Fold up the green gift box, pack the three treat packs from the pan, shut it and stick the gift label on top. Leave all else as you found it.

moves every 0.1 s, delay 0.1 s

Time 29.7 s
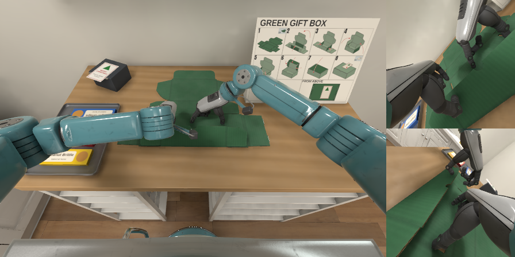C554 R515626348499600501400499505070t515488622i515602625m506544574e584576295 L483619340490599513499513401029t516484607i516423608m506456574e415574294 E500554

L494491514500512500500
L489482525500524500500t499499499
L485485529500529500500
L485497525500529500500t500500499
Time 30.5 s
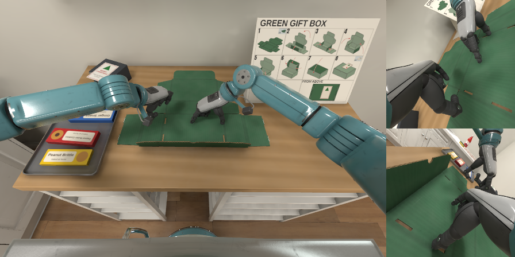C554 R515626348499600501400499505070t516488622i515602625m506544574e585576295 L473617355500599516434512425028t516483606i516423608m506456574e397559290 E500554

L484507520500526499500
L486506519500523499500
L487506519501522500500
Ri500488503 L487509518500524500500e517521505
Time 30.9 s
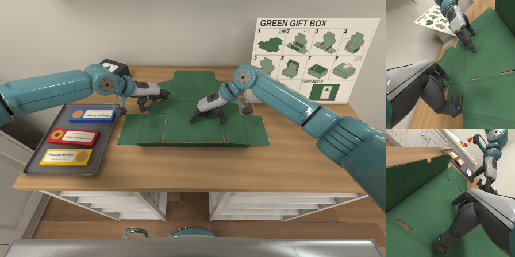C554 R515626348499600501400499505070t515488622i515602625m506544574e584576295 L466619363506599516413513453028t516483607i516423608m506456574e399556293 E500554

L489514516500524500500
L494521512500521499500
L498520508500515500500
Ri501489502 L500513504500508500500
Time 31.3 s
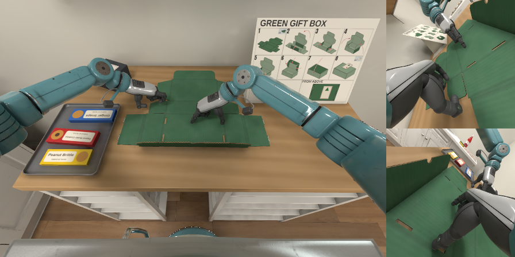C554 R515626348499600501400499505070t515488622i515602625m506544574e584576295 L464626368511599512403513480028t516483607i516423608m506456574e410565296 E500554

hold
hold
hold
hold
Ri500488502
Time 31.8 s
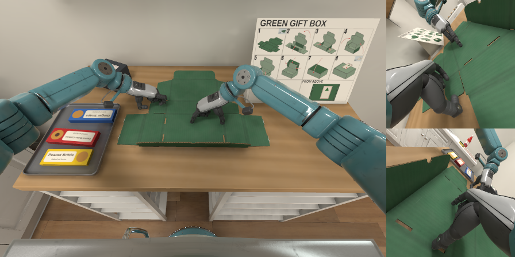C554 R515626348499600501400499505070t515488622i516602625m506544574e584576295 L464627368511599513402513483028t516483607i516423608m506456574e411566297 E500554

hold
L500502502
hold
Rt498505501
L500501501
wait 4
Ri501488503
hold
hold
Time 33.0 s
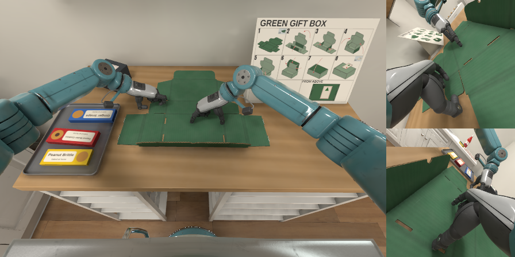C554 R515626348499600501400499505070t515488622i515602625m506544574e585576295 L463627368511599513402513483028t516483607i516423608m506456574e411566297 E500554

Rt499505500
hold
hold
Rt498506501
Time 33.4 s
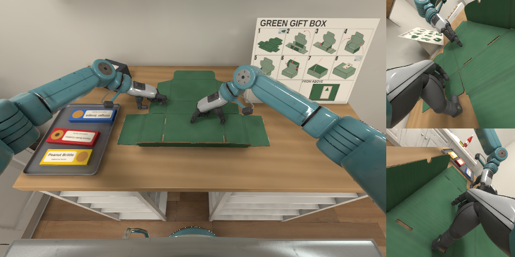C554 R515626348499600501400499505070t515488622i516602625m506544574e585576295 L463627368511599513402513482028t516483607i516423608m506456574e411566297 E500554

hold
hold
hold
hold
hold
hold
hold
Ri500488502
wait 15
Rt499506501
hold
hold
hold
R503513499 L500501501
R503510499 L500503498
R503507499 L500505496
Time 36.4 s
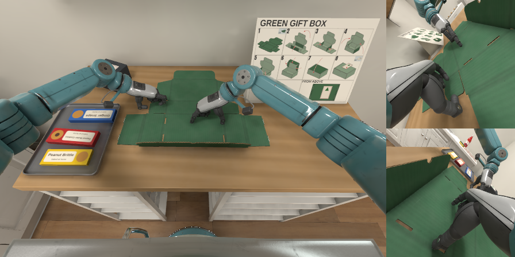C554 R515626348499600501400499505070t515488622i515602624m506544574e584576295 L463627368511599513402513483028t516483607i516423608m506456574e411566297 E500554

R503503500 L500507496
R503501500t499505501i501488503 L501508499
R503501500 L504505500
Rt500498501 L508503500
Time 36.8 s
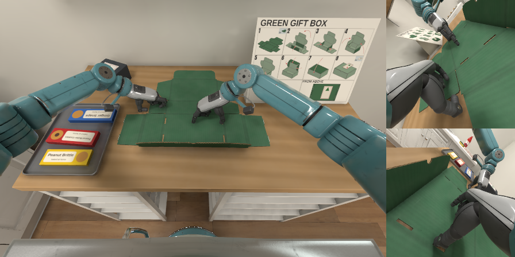C554 R516625348499600500400499505061t514493623i515596626m506544574e585576295 L464629366511599513402513482028t516483606i516423608m506456574e410567295 E500554

Rt501496501 L510503500
Rt501495500i501496501 L510503500t501500500
Ri501499500 L511503500500501500500
Ri501501500 L511502499
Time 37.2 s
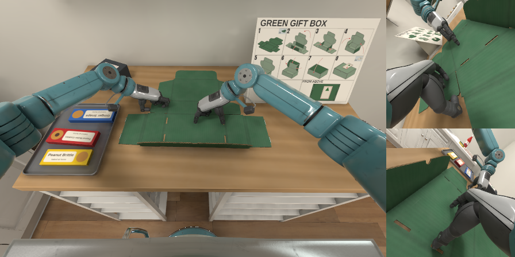C554 R516625348499600500400499505064t515488623i516591627m506544574e585576295 L467629367511599513402513483029t515484607i516423608m506456574e412567296 E500554

Ri500503499 L507497499
Ri499504499 L502493499t502499500
R500503499i499504499 L500493500
Ri499504499
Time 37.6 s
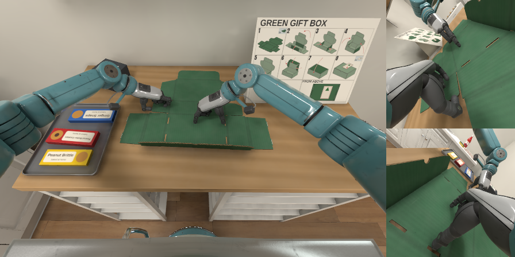C554 R516625348499600500400499505066t515488623i516594627m506544574e585576294 L468627366511599513402513483029t516484607i516423608m506456574e411566296 E500554

Ri499504499 Lt501499499
Ri500504499
hold
Lt501499499
hold
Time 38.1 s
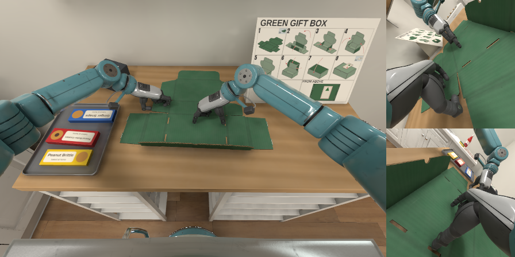C554 R516625348499600500400499505068t515488623i516597626m506544574e585576294 L468627366511599513402513483028t517483607i516423608m506456574e411566296 E500554

hold
Ri500501500
Lt500499500
hold
Ri500501500
Ri500501500
hold
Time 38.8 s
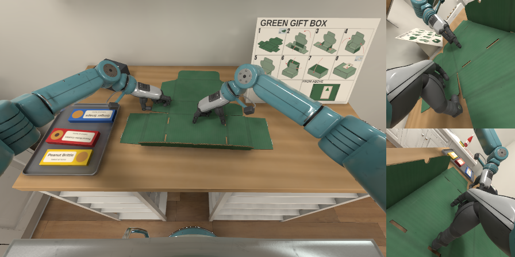C554 R516625348499600500400499505068t515488623i515597626m506544574e585576294 L468627366511599513402513483028t516483607i516423608m506456574e411566296 E500554

Lt500499499
hold
hold
Lt500500499
Ri500502499
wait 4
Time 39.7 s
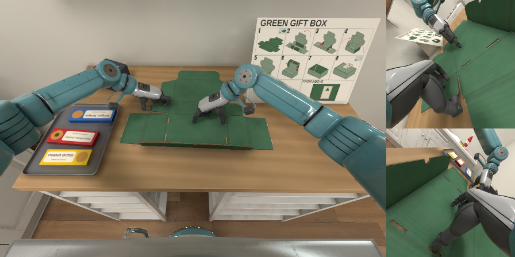C554 R516625348499600500400499505068t515488623i515597625m506544574e585576294 L468627366511599513402513483028t516483606i516423608m506456574e411566296 E500554

R505502498500502499500i500501500 L499500506500502500500
R509502496500503499500i501500500 L497500510500503500500
R508505497i501498501 L498500508500502500500
R504508498i500496501 L499501502500501500500t500501500
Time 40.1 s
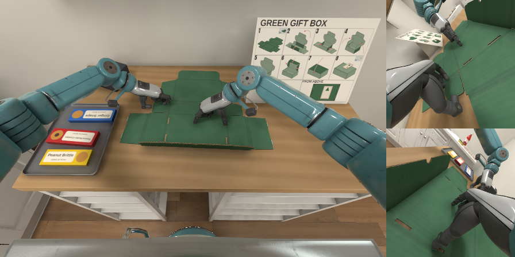C554 R518626347499600500400499508070t515488623i516601625m506544574e588577293 L467627369512599512402513486028t516482606i516423608m506456574e415566298 E500554

R502511499i500494501
R502513499i501493501
R502514499499501498500i501493502
Ri501492502 L500501502
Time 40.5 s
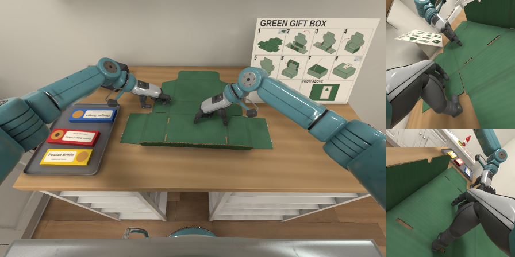C554 R518626347497600501400497508070t515486622i515600625m506544574e588577293 L467627369512599512402513486028t516483606i516423608m506456574e416566298 E500554

Rt501502501i501492502
Ri500491502
hold
Rt502503501
Rt502504501i501491502
